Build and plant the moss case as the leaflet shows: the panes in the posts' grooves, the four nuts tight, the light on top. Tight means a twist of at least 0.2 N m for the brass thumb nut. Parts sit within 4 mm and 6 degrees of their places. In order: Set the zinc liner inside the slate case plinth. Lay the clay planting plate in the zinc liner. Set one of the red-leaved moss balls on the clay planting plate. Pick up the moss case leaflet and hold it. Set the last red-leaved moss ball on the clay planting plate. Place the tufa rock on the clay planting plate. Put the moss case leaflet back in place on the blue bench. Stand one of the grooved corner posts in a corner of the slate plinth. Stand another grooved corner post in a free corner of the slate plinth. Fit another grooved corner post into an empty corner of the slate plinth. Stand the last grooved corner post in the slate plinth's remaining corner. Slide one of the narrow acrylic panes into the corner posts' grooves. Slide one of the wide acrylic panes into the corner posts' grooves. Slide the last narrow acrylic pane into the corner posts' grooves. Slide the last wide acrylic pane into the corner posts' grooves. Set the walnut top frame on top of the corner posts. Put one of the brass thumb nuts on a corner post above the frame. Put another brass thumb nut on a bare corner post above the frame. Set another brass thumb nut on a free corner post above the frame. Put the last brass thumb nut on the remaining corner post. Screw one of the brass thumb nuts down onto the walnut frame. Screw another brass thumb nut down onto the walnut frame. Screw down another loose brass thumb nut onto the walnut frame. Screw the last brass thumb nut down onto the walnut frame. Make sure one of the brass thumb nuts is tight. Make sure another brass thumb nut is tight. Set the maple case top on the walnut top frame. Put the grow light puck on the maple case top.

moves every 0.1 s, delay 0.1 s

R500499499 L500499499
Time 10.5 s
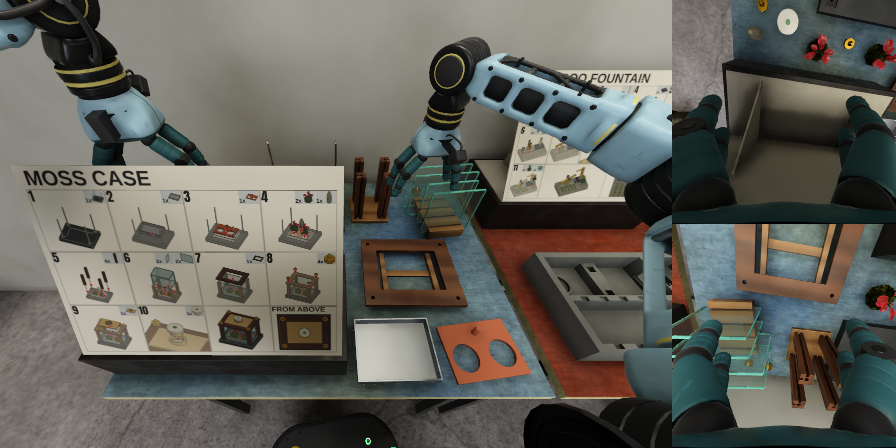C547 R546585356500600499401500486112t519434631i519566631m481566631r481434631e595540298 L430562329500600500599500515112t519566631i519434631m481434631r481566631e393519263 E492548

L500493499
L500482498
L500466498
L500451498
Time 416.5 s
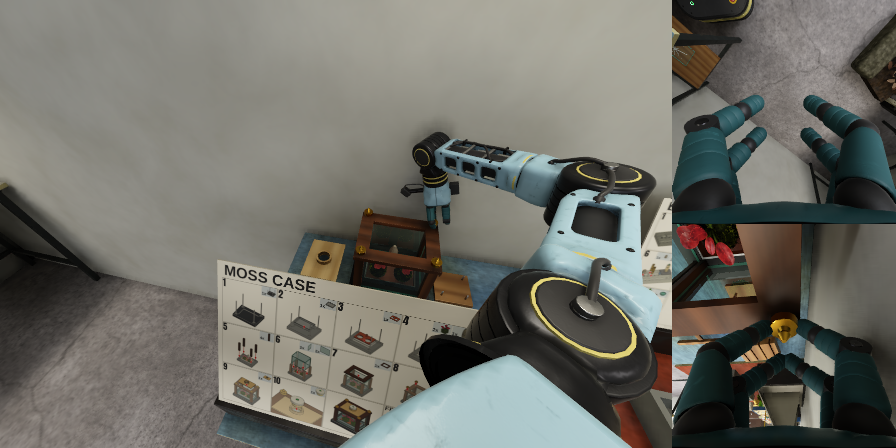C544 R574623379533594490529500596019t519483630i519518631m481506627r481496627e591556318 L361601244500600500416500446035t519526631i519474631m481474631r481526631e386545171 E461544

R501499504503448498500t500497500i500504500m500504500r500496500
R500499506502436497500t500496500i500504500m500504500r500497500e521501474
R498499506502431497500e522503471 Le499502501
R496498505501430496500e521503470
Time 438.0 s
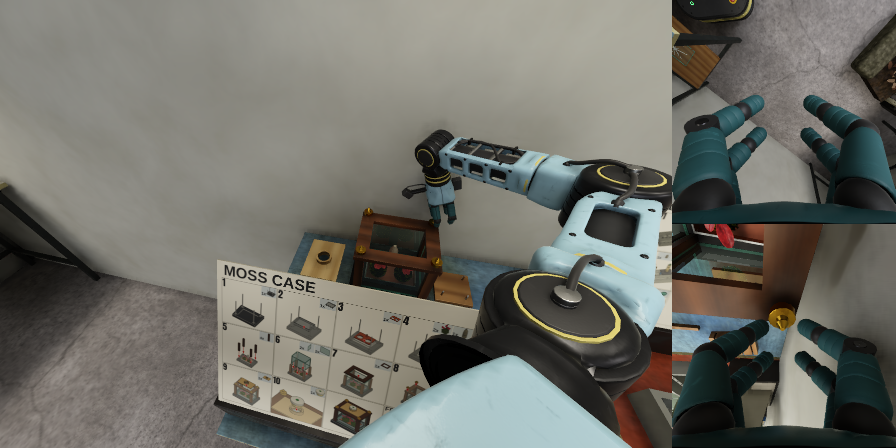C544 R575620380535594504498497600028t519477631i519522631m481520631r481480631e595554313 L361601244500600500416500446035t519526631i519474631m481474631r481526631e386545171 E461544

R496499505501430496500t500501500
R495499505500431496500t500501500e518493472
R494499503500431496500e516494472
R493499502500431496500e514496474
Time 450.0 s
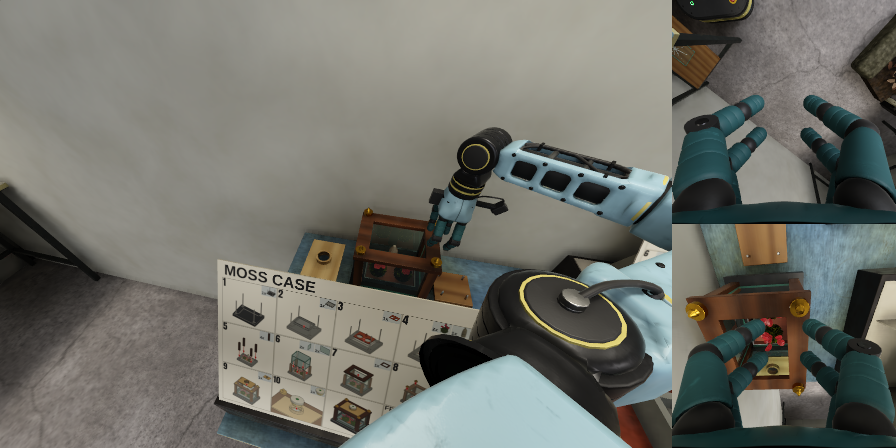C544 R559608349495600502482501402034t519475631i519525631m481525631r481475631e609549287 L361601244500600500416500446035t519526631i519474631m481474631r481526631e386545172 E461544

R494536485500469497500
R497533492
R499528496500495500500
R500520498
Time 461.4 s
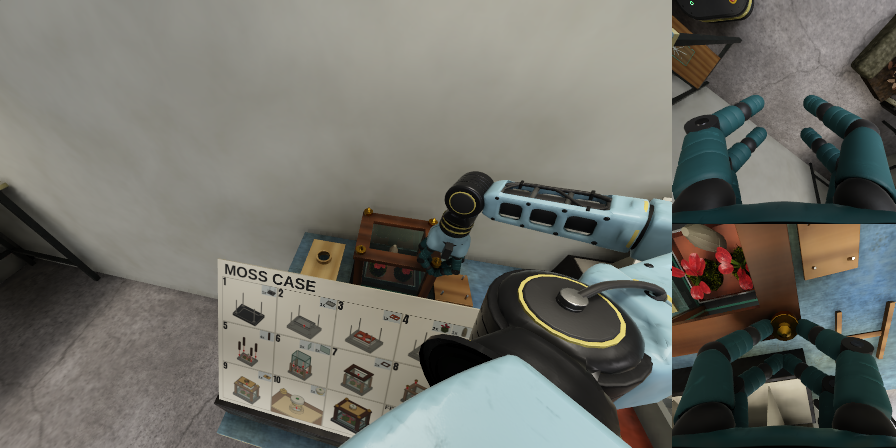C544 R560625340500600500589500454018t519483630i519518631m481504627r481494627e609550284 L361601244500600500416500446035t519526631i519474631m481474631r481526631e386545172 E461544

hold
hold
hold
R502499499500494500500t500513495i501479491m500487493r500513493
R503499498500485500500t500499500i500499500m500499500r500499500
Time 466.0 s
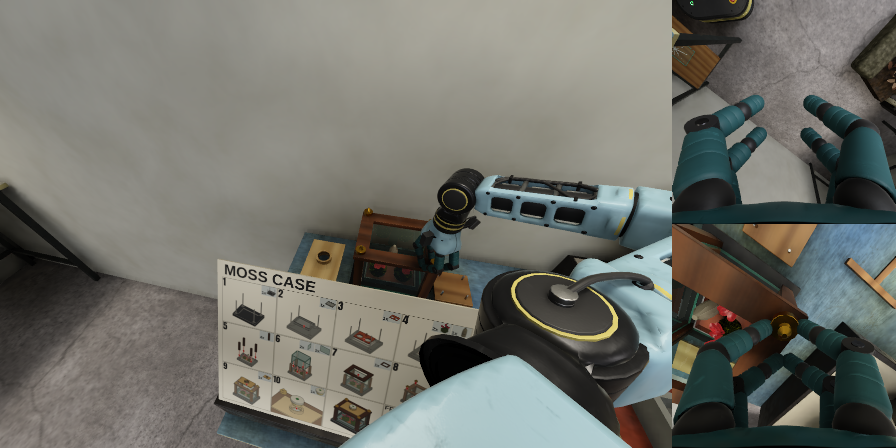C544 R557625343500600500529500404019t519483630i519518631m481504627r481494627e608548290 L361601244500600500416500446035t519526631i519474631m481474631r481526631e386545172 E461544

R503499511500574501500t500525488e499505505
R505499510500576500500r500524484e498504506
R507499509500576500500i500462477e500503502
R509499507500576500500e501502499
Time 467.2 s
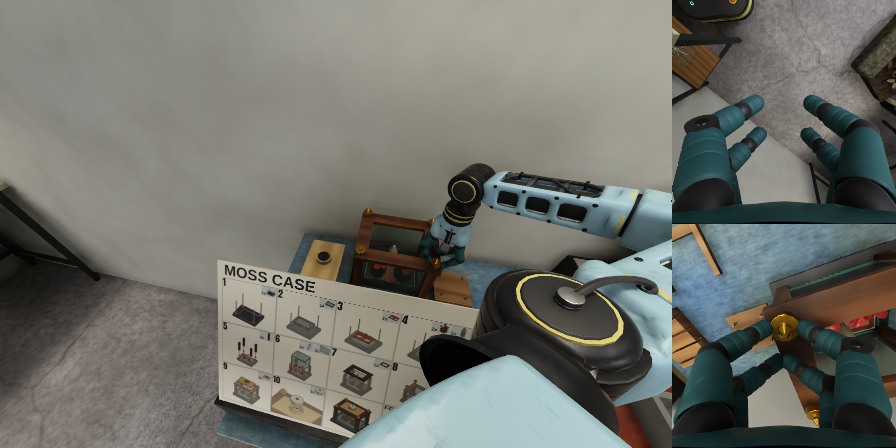C544 R565625348500600500420500560018t519484630i519518631m481504627r481494627e608550288 L361601244500600500416500446035t519526631i519474631m481474631r481526631e386545172 E461544

R505499488500577500500e503499488
R502499488500576500500e503500489
R500499488500576500500e502500491
R497499488500576501500e502500491
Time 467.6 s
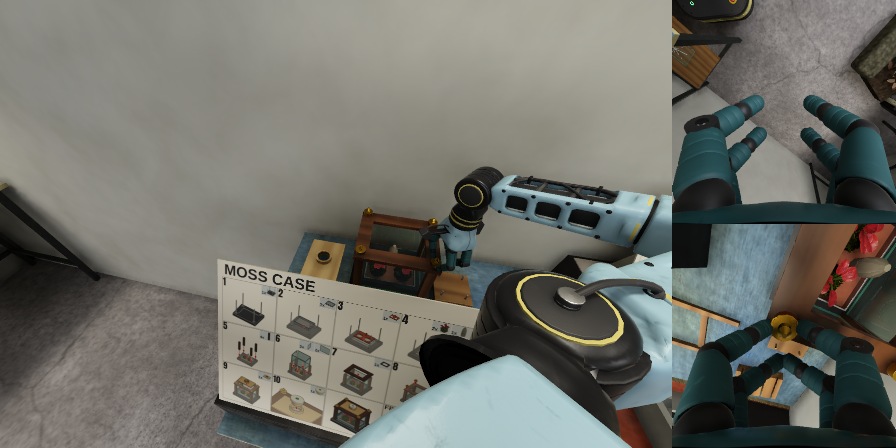C544 R567625345500600500493500600018t519483630i519518631m481504627r481494627e609549284 L361601244500600500416500446035t519526631i519474631m481474631r481526631e386545172 E461544

R495499489500576501500e501499494
R493499490500576501500e501501495
R491499492500576500500e500503500
R490499494500577500500e500503502
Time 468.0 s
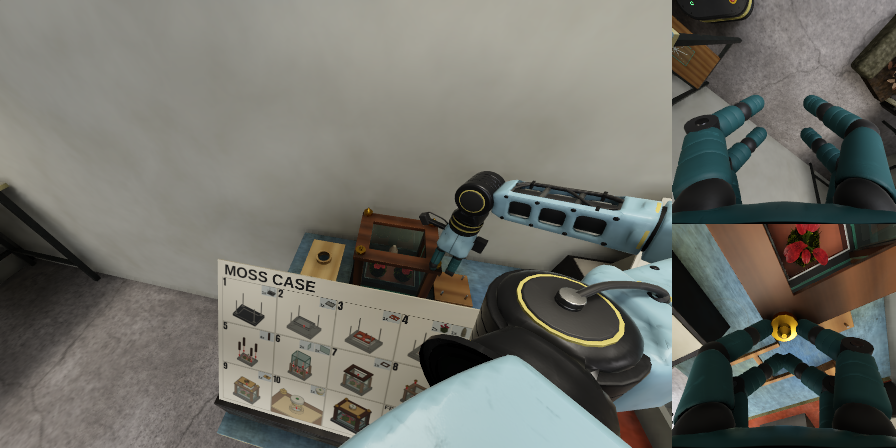C544 R565625341500600500570500571018t519483630i519518631m481504627r481494627e610549282 L361601244500600500416500446035t519526631i519474631m481474631r481526631e386545172 E461544

R489499496500577500500e500503504
R489499499500577501500e499505506
R489499502501572501500
R493499502501552500500
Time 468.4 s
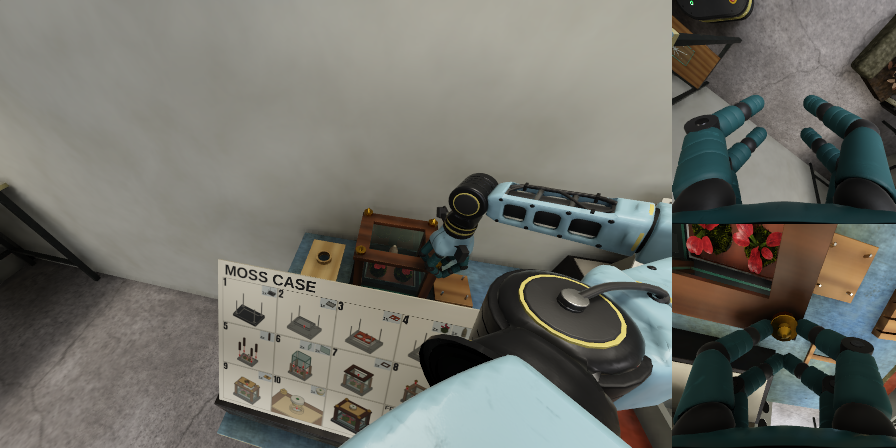C544 R562625340500600500600500493018t519483630i519518631m481504627r481494627e610550283 L361601244500600500416500446035t519526631i519474631m481474631r481526631e386545172 E461544

R496499501500530500500
R499499500500512500500
hold
hold
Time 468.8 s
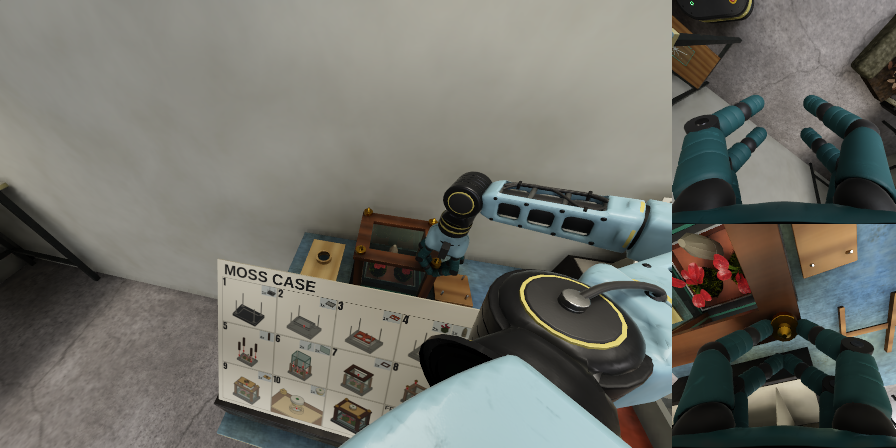C544 R559625340500600500587500450018t519483630i519518631m481504627r481494627e609551285 L361601244500600500416500446035t519526631i519474631m481474631r481526631e386545172 E461544

hold
R502499499500494500500t500513495i500479491m500487493r500513493
R503499498500485500500t500501500i500501500m500499500r500499500
R506499497500465500500t500498500i500502500m500502500r500498500
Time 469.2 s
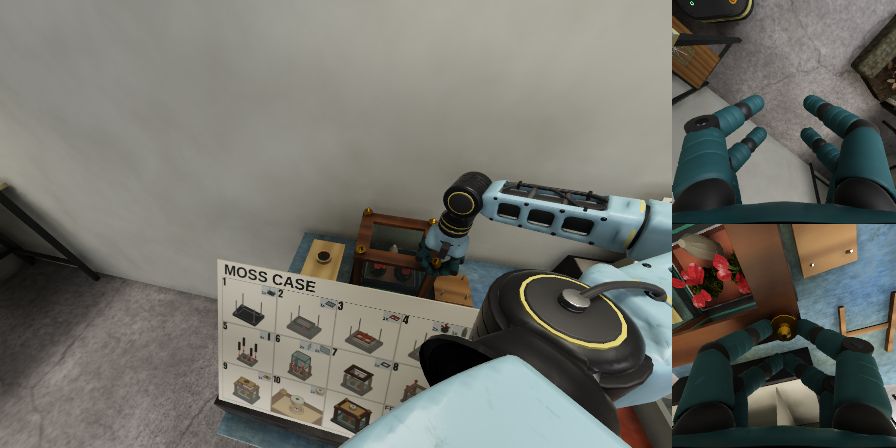C544 R560625340500600500588500452019t519483630i519518631m481504627r481494627e609551285 L361601244500600500416500446035t519526631i519474631m481474631r481526631e386545172 E461544

R510499497500445500500t500496500i500504500m500504500r500497500e502497492
R512499498500431500500r500498500e502498491
R513500500500424500500e502497492
R513500503500422500500i500499500r500499500e501499495
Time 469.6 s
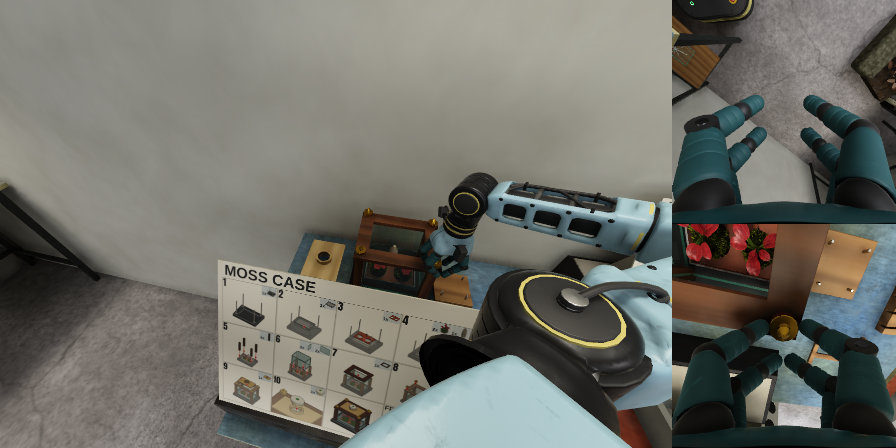C544 R562625340500600500600500509027t519479630i519522631m481508627r481490627e609550283 L361601244500600500416500446035t519526631i519474631m481474631r481526631e386545172 E461544

R512500506500421500500t500501500i500499500m500508502r500493502e500498499
R510500508500420500500t500500501m500510503r500491503e499498503
R508500510500420500500m500509502e499498505
R505499511500420500500e499499507
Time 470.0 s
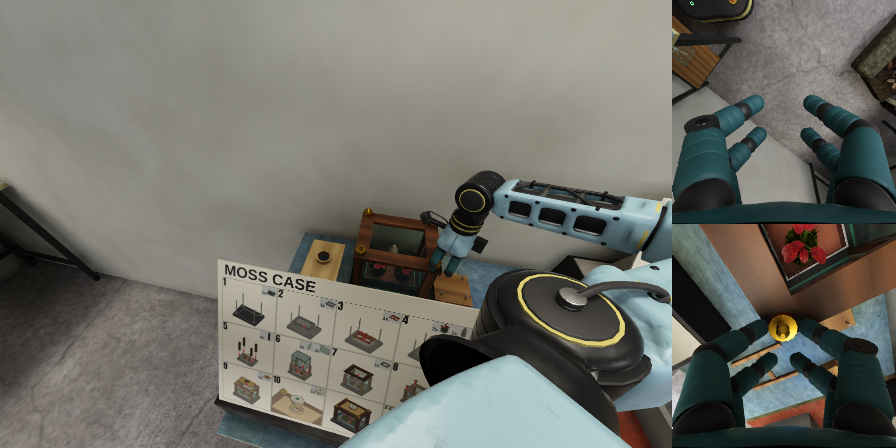C544 R566625342500600500556500583027t519479631i519522631m481515629r481484629e610549282 L361601244500600500416500446035t519526631i519474631m481474631r481526631e386545172 E461544

R503499512501421500500m500504501r500497501e497501510
R500499512501421500500e498501510
R497500511501421499500r500498500e497501512
R493499510500421499500m500502501r500498500e496501515
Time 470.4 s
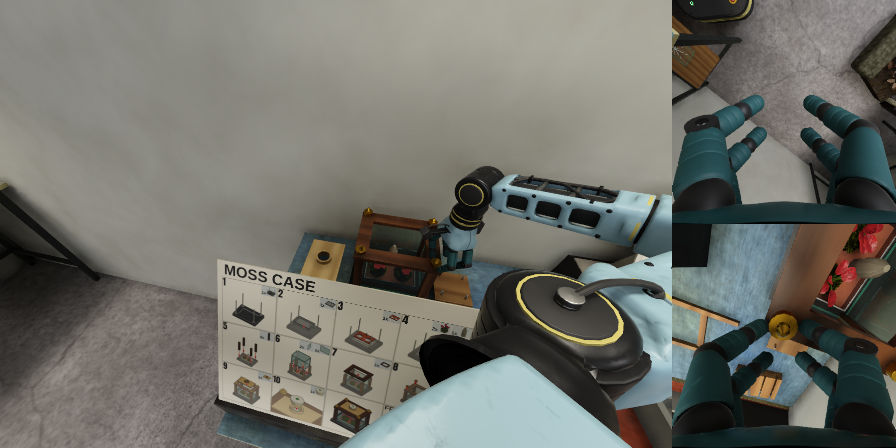C544 R567625346500600500471500596027t519478631i519521631m481520630r481481631e609549285 L361601244500600500416500446035t519526631i519474631m481474631r481526631e386545172 E461544

R491500508500421499500i500501500e496501514
R489499506500420500500e496502513
R489500504500420500500e498502509
R488499501500421500500m500501500r500499500
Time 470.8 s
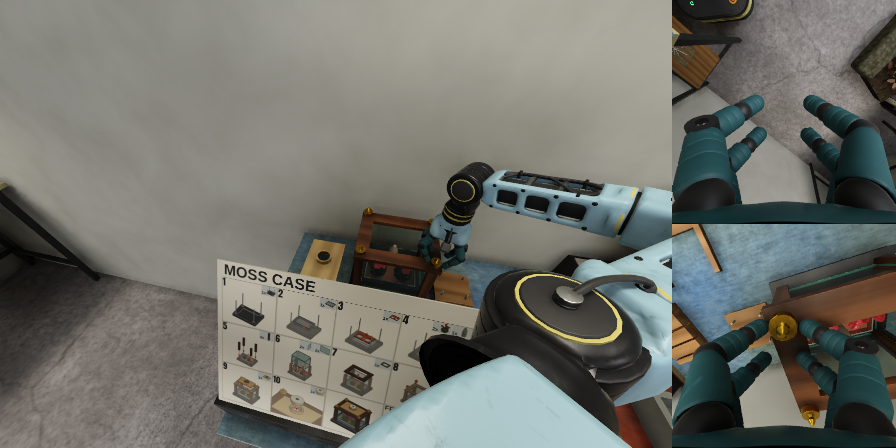C544 R564625349500600500407500538028t519478631i519522631m481521631r481479631e608549289 L361601244500600500416500446035t519526631i519474631m481474631r481526631e386545172 E461544

R488500498500421500500
R488499495500421500500
R489499493500421500500e499500503
R491499491501421500500e499501501
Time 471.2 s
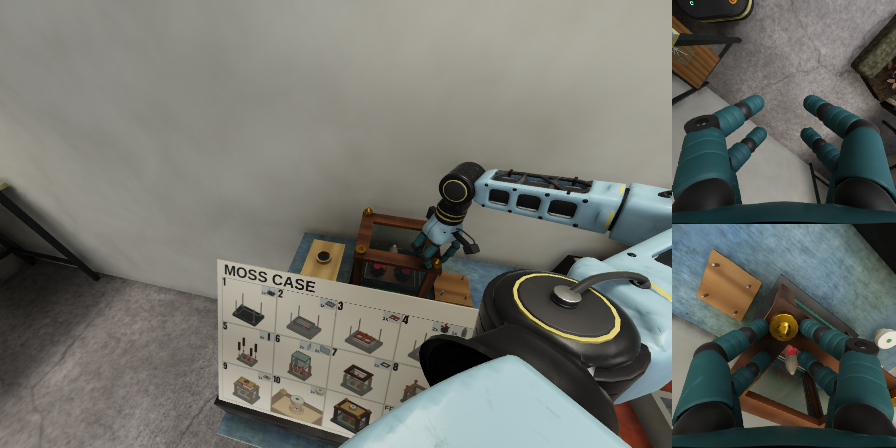C544 R560625348500600500412500452028t519478631i519522631m481522631r481478631e607549292 L361601244500600500416500446035t519526631i519474631m481474631r481526631e386545172 E461544

R493500489501421500500e501500497
R496500487500421500500e501498496
R498500486500421499500e502497494
R501499486500421500500e503497490
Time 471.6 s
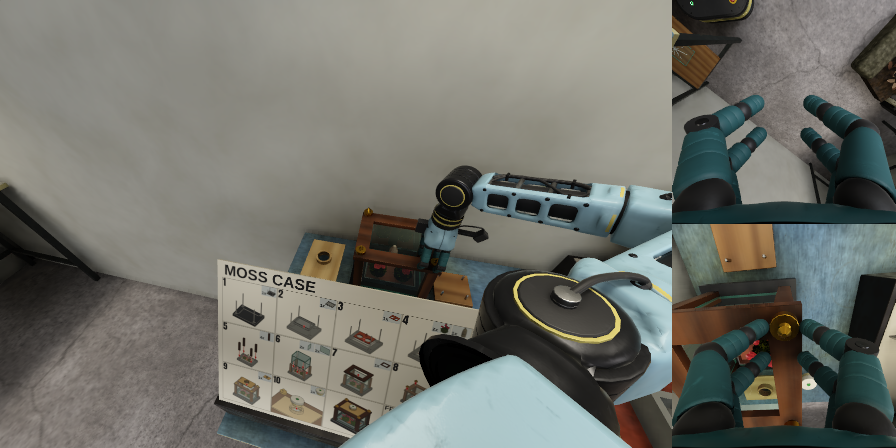C544 R557625345500600500482500402028t519478631i519522631m481522631r481478631e607549291 L361601244500600500416500446035t519526631i519474631m481474631r481526631e386545172 E461544

R504499487500424500500e503496489
R504500491500445500500
R503500495500469500500
hold
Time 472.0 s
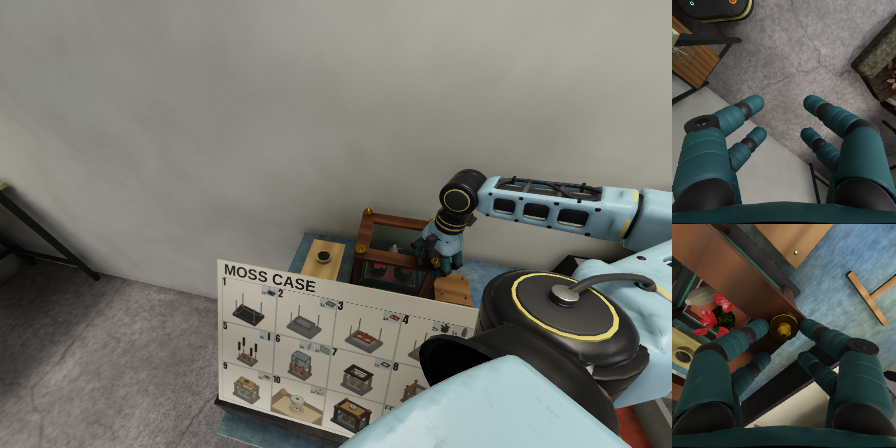C544 R558625342500600500555500416028t519478631i519522631m481522631r481478631e608548288 L361601244500600500416500446035t519526631i519474631m481474631r481526631e386545172 E461544

hold
hold
hold
R500499499500502500500t500506499i500495500m500495500r500504500
R500499499500504500500
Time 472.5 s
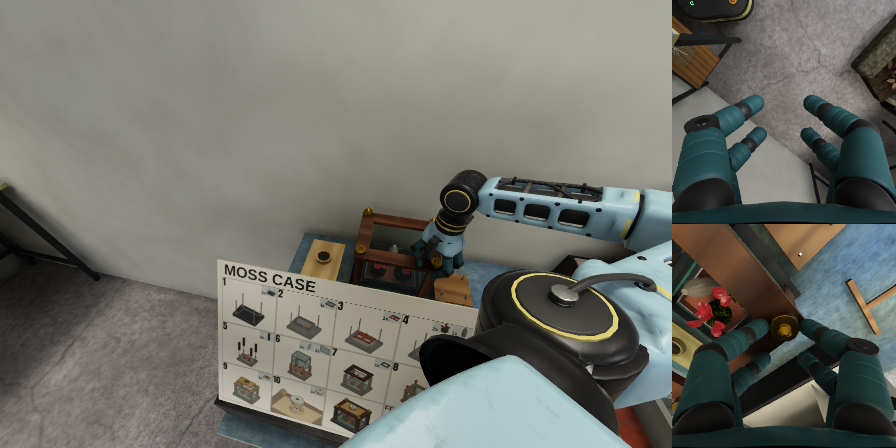C544 R558625342500600500560500420028t519479631i519522631m481522631r481478631e608548288 L361601244500600500416500446035t519526631i519474631m481474631r481526631e386545172 E461544

R499499500500508500500t500503500i500495500r500504500
R499500500500513500500t500499500i500501500m500495500r500504500
R499500502500521500500m500495500r500504500
R498500504500531500500r500504500
